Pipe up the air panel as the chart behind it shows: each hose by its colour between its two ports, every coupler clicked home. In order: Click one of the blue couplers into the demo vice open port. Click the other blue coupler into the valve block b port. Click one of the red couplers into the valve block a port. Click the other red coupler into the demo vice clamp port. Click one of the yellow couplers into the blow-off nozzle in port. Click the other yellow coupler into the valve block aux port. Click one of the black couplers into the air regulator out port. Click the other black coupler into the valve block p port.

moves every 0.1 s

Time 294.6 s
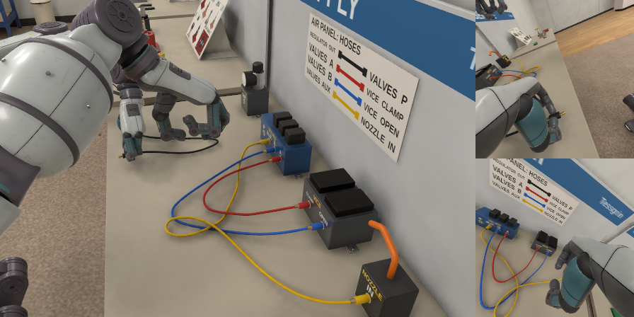C534 R479597411500600500600500509014t524534633i526582635m508554593e411582309 L419661495485599492451499587000t524457633i527430635m509446580e334607599

L507487510501483500500m500499498
L507487511501482501500
L506488511501482501500
L507490512501482500500
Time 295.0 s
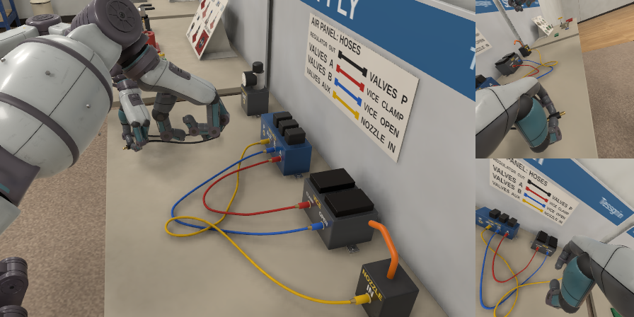C534 R479597411500600500600500509014t524534633i526582635m508554593e411582309 L421656499485598490432498574000t524457633i527430635m509445579e329601601

L509492513501481500500e489488504
L509495514501481500500e489488504
L510497516501482500500e492491502
L511499517501482500500e493495502
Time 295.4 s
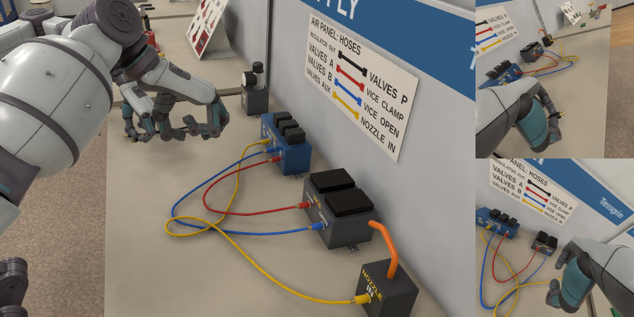C534 R479597411500600500600500509014t524534633i526582635m508554593e411583309 L426653506488598487413496549000t524457633i527430635m509445579e325597602

L511501517501482501500e496496501
L511501517501482501500e495495502
L511500517501481500500e496495501
L511499517501481500500e498494500
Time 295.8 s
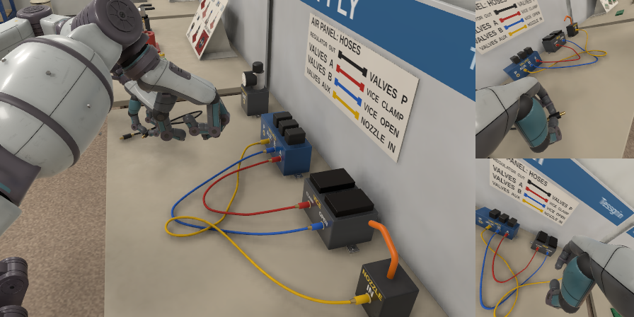C534 R479597412500600500600500509014t524534633i526582635m508554593e411582309 L430653512490598485404495526000t524457633i527430635m509445579e323595603

L511500516501482501500
L511500516501482501500
L511500517501482501500
L511500517501482500500
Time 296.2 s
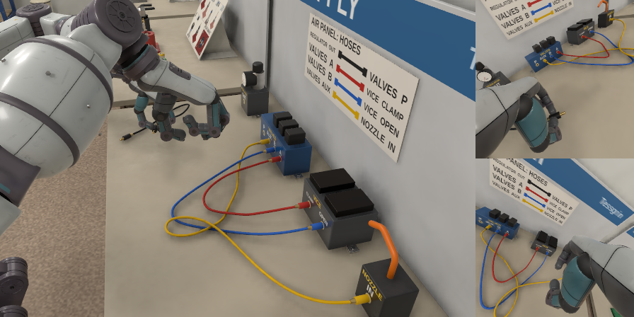C534 R479597411500600500600500509014t524534633i526582635m508554593e411583309 L435653521494598483400493495000t524457633i527430635m509445579e323594603

L511500516500481500500
L511500516500481501500e507496497
L511500516501482501500e510494495
L511500516501482501500e509494496
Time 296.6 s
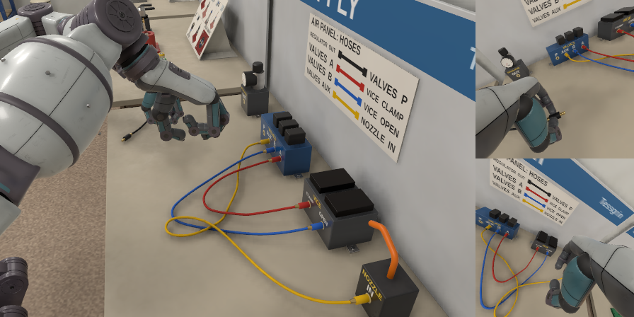C534 R479597412500600499600500509014t524534633i526582635m508554593e411582309 L440653528498598481406491467000t524457633i527430635m509445579e326593602

L511501516501482501500
L511501516500482501500
L511499516500481501500
L511500517500481501500
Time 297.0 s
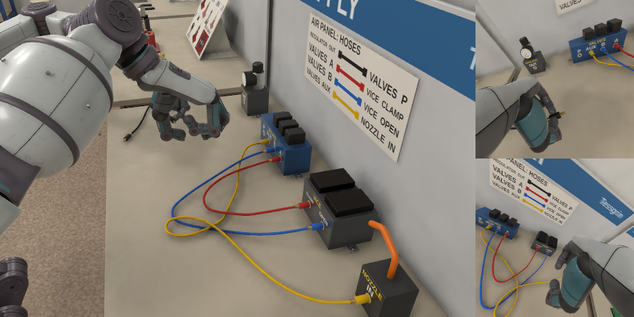C534 R479597412500600500600500509014t524534633i526582635m508554593e411582309 L445653535502598480419490442000t524457633i527430635m509445579e330592600

L511500516501482501500
L511501516501482501500e513496494
L511500516500482501500e512494494
L511500516500482501500e514497493
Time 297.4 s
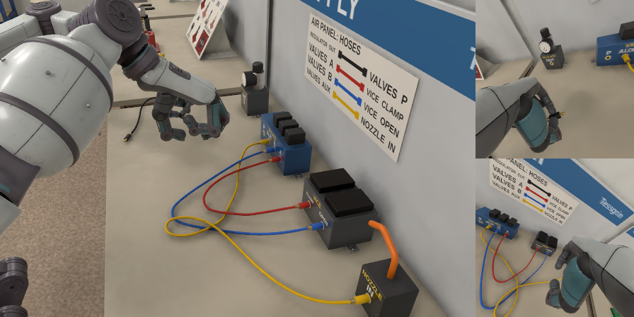C534 R479597412500600499600500509014t524534633i526582635m508554593e411582309 L449653542505598481436489424000t524457633i527430635m509445579e335591598

L511500516500481501500e514497493
L511501516500481501500
L511500515500482501500
L510501516500482501500
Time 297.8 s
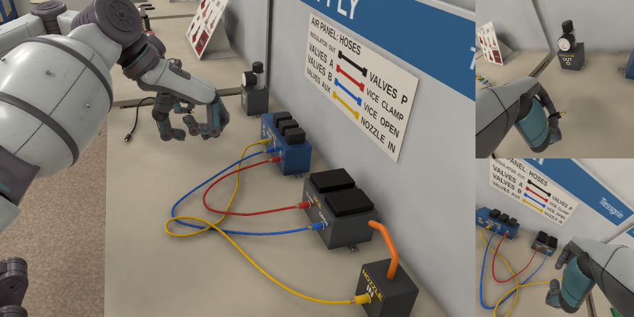C534 R479597411500600499600500509014t524534633i526582635m508554593e411582309 L455653550510598482463487408000t524457633i527430635m509445579e341591595

L511500516500482500500
L511500516500482500500e515497491
L511500516500482501500e516496490
L511500515499481501500t503486494i503515491e516499490
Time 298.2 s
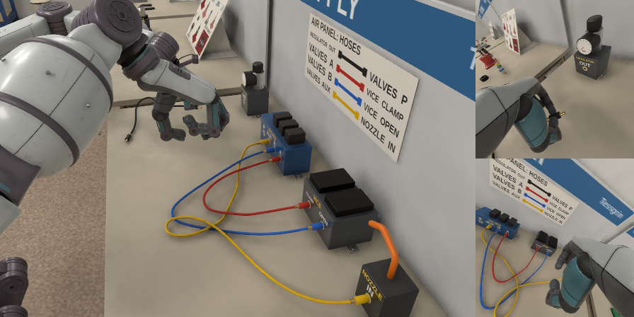C534 R479597412500600499600500509014t524534633i526582635m508554593e411582309 L460653557514598484489485402000t524457633i527430635m509445579e347590591

L510502515499481500500
L510505514500482500500
L509507514500482500500
L509507513500482500500
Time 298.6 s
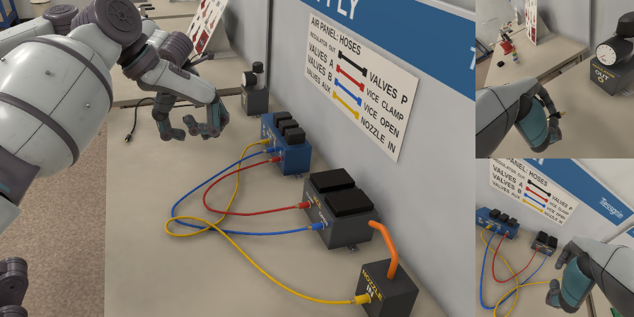C534 R479597412500600499600500509014t524534633i526582635m508554593e411582309 L464654563518597487514484402000t524457633i528430635m509445579e353592588

L509507512500482501500e517503488
L509507511499482500500e517503488
L508507511500483500500e515505489
L505506509500487500500e511505492
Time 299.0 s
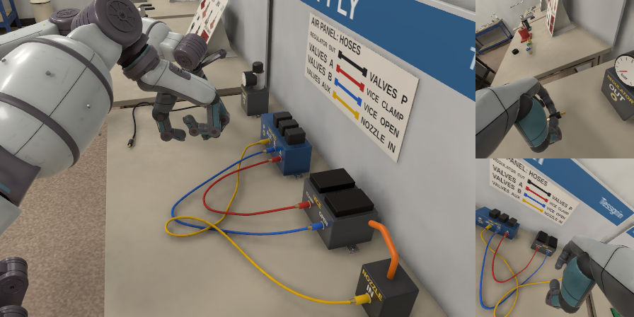C534 R479597411500600499600500509014t524534633i526582635m508554593e411582309 L467657569521597491540483410000t524457633i528430635m509445579e360594583

L503504506500492500500e507504495
L502501503500496500500e504502497
L501500501500498500500e502498498
Le501498499
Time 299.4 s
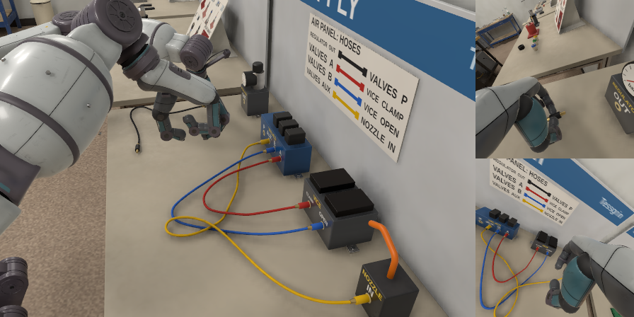C534 R479597412500600500600500509014t524534633i526582635m508554593e411582309 L469659571522597493550482415000t525457633i528430635m509445579e362595582

hold
hold
hold
L507500502500503500500
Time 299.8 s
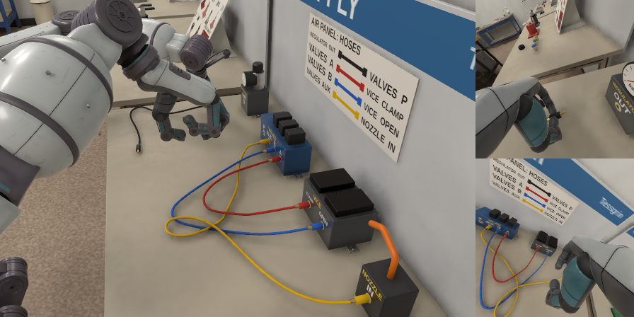C534 R479597412500600500600500509014t524534633i526582635m508554593e411582309 L469659571522597493550483415000t525457633i528430635m509445579e362595582

L516500505500507500500
L525500507500512500500
L532501509501515500500
L535501510501515500500
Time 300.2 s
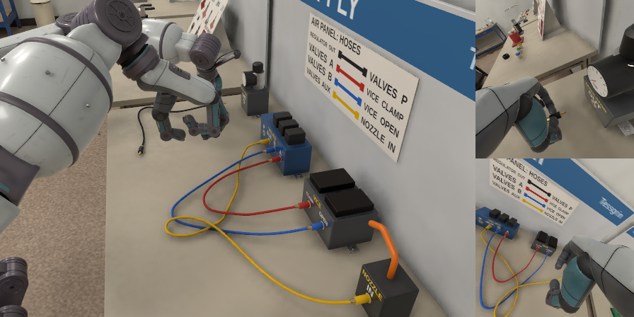C534 R479597412500600499600500509014t524534633i526582635m508554593e411582309 L479659574519598489536483408000t525457633i528430635m509445579e366596578

L534501510500514500500e517500484
L527500508500509500500e515500485
L520500505e511501487
L512500502
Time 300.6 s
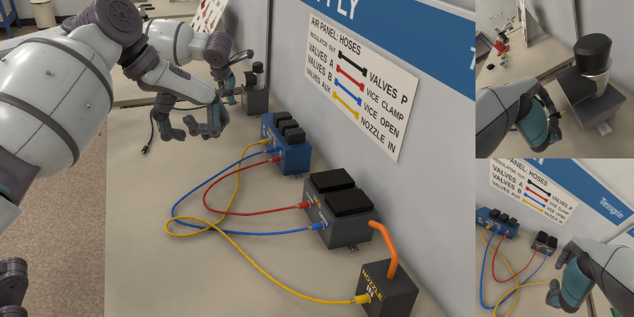C534 R479597411500600499600500509014t524534633i526582635m508554593e411582309 L491659578517598487523483404000t525457633i528430635m509445579e374596571

L505500501
hold
hold
hold
